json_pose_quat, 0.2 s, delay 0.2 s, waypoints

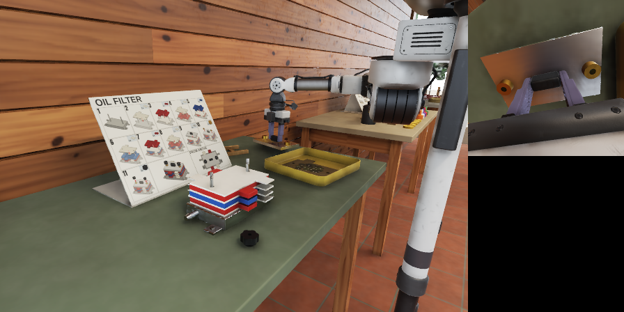R 724 -267 56, 0 -1 -100, -96 26 -1, 44. Base. Camera 96 832 346, 59 -76 -29, -79 -62 2
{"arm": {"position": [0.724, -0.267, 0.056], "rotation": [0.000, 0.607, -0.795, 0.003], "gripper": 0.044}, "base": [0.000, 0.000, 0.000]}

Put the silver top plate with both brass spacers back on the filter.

{"arm": {"position": [0.724, -0.267, 0.066], "rotation": [-0.004, 0.609, -0.793, 0.002], "gripper": 0.034}}
